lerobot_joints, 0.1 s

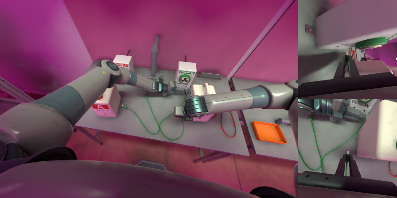R joints 75 34 -108 133 44 -86 100, 464 -132 102, 32 -2 -95, 10 -99 6, 14. L joints 71 6 -127 59 58 27 110, 699 -167 51, 26 -90 -34, 0 -35 94, 14. Torso joints 854. Base. Camera 128 11 727, 56 10 -82, 17 -99 0
{"right_j1.pos": 74.9, "right_j2.pos": 33.8, "right_j3.pos": -108.3, "right_j4.pos": 133.2, "right_j5.pos": 44.2, "right_j6.pos": -86.1, "right_j7.pos": 99.9, "right_grip.pos": 11, "left_j1.pos": 70.7, "left_j2.pos": 6.4, "left_j3.pos": -126.8, "left_j4.pos": 58.9, "left_j5.pos": 58.0, "left_j6.pos": 26.6, "left_j7.pos": 110.0, "left_grip.pos": 11, "t1.pos": 853.7, "forward.pos": 0.0, "left.pos": 0.0, "turn_left.pos": 0.0}

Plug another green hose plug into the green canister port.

{"right_j1.pos": 74.9, "right_j2.pos": 33.9, "right_j3.pos": -108.3, "right_j4.pos": 133.2, "right_j5.pos": 44.1, "right_j6.pos": -86.1, "right_j7.pos": 99.9, "right_grip.pos": 0, "left_j1.pos": 70.2, "left_j2.pos": 6.4, "left_j3.pos": -126.3, "left_j4.pos": 58.4, "left_j5.pos": 58.2, "left_j6.pos": 26.7, "left_j7.pos": 109.7, "left_grip.pos": 0, "t1.pos": 853.7, "forward.pos": 0.0, "left.pos": 0.0, "turn_left.pos": 0.0}
